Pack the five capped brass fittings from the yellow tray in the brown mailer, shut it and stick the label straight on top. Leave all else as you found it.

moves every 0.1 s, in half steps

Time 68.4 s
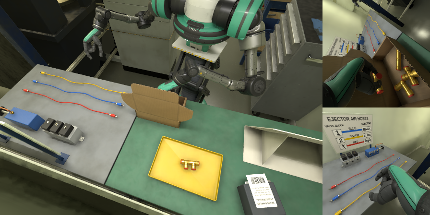C557 R401646436516582445404500472025t515519625i515574626m506543574r490541566l479539559e461650529 L494668367489587452597500476006t515468623i516438625m506455563r489457556l478458551e601654382

L452582498477520509500
L474596499487512505500
L490598499
L500580500
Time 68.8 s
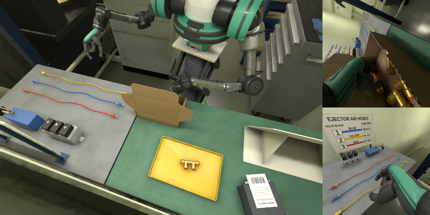C557 R401646436516582445404500472025t515519625i515574626m506543574r490541566l479539559e461650529 L488686367483583446595500469006t515468623i516438625m506455563r489457556l478458551e601657386

L503556501
L502526499t505470487
hold
hold
hold
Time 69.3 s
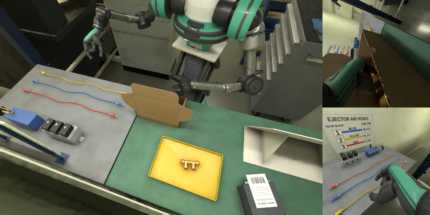C557 R401646436516582445404500472025t515519625i515574626m506543574r490541566l479539559e461650529 L488691367482582446595500469006t515468623i516438624m506455563r489457556l478458551e602659388

L502508499t503484495i502515495
Lt499500500i500501500
Lt500501500i500499500
Lt500501500i500498500
Lt501501500i500499500
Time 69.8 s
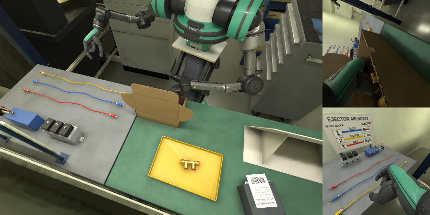C557 R401646436516582445404500472025t515519625i515574626m506543574r490541566l479539559e461650529 L488691367482582446595500469010t514470624i516436625m506455563r489457556l478458551e602659388

Lt501502500i501498500
Lt501507500i500493501m500501504r500502504l501502502
Li499491500m500502507r500501503l500501503
L502502499i499489501m500502507r500502507l501502505
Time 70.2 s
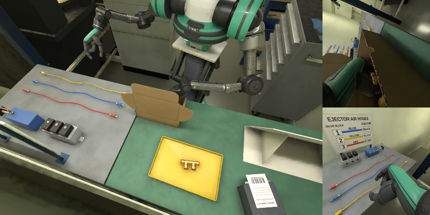C557 R401646436516582445404500472025t515519625i515574626m506543574r490541566l479539559e461650529 L488691367482582446595500469016t515476624i516432625m506457567r490458558l478459553e602659388

Li499491501m500500506r500500504l500501503
L501482497t500501501i499498501m500499505r500501506l501502505
L501446497t500497500i500502500
L503412498504498502500t501490498i501511498m500499499r500501501l501500501
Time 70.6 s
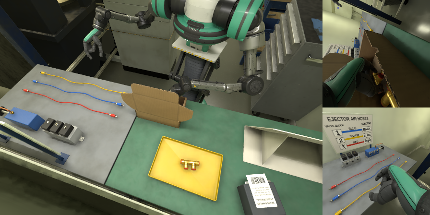C557 R401646436516582445404500472025t515519625i515574626m506543574r490541566l479539559e461650529 L488687367482582446595500469021t515477624i515426626m506457574r490459565l479461559e602658387

L512400497507494505500t501483496i502518496m500500497r500500497l501499498
L531406498517490509500t500504501i500500501m500500501r500500501l500500501
L557422495526490513500i499494502l500500502
L577442490534490515500r500500502l500500502
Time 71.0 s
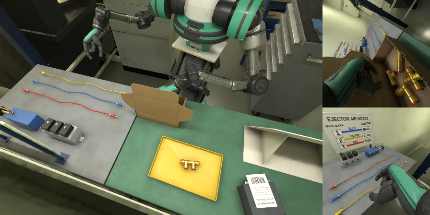C557 R401646436516582445404500472025t515519625i515574626m506543574r490541566l479539559e461650529 L494669367480586454596509475014t515473624i515432625m507457573r490460565l478461559e607654383

L591458486536490514500r500500501
L595470484536488514500e607456516
L593478481537488511500e606448524
L587486479536484509500
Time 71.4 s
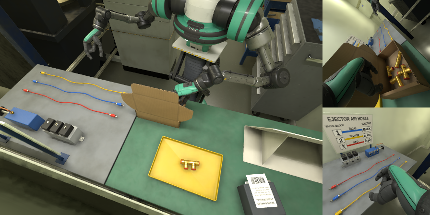C557 R401646436516582445404500472025t515519625i515574626m506543574r490541566l479539559e461651529 L513662365473593475596524486019t515477625i515430626m507456574r490460566l478461560e628645386

L582492478533480509500
L576498476532478507500
L571500470529476506500
L564504467528472504500e542484545
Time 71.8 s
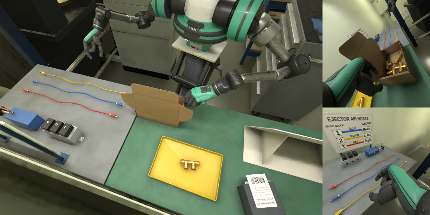C557 R401646436516582445404500472025t515519625i515574626m506543574r490541566l479539559e461650529 L528661361470595491595531506019t515477625i515430626m507456574r490460566l478461560e644633393

L556508465526470505500e528504548
L551512464525468504500
L546512459523468503500
L538514455523468503500
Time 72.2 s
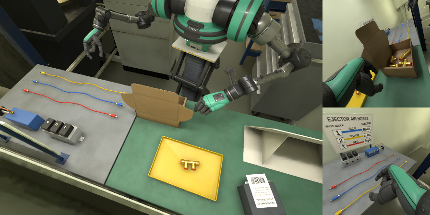C557 R401646436516582445404500472025t515519625i515574626m506543574r490541566l479539559e461650529 L538662354467594501590531531019t515477625i515430626m507456574r490460566l478461560e648635402

L530514452520466502500
L523512447520466502500
L513512444517466502500
L504512440517466502500
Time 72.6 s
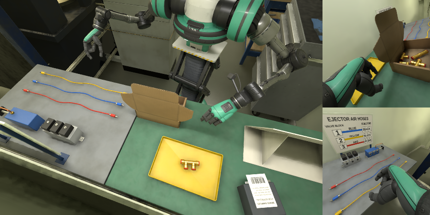C557 R401646436516582445404500472025t515519625i515574626m506543574r490541566l479539559e461650529 L543665344464593507579527555019t515477625i515430626m507456574r490460566l478461560e647637403

L498512437517464502500
L491510433517464502500
L484508428514464501500
L476508426514464501500
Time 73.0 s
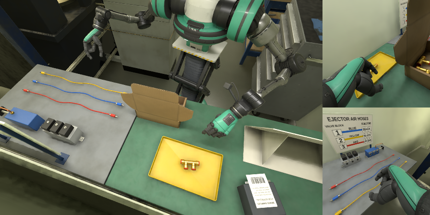C557 R401646436516582445404500472025t515519625i515574626m506543574r490541566l479539559e461650529 L542667330461592509562519576019t515477625i515430626m507456574r490460566l478461560e642639396

L470508425515464503500
L467508424515464503500
L464508422515464503500
L458512420514464504500
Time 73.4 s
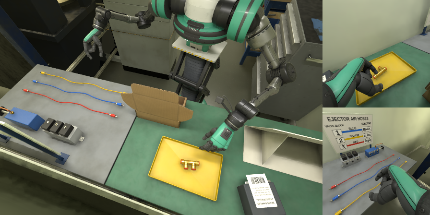C557 R401646436516582445404500472025t515519625i515574626m506543574r490541566l479539559e461650529 L535669314457590509541511591019t515477625i515430626m507456574r490460566l478461560e630644387

L454516421514464504500
L455524427514464504500
L457536435512466505500
L468538454509474504500
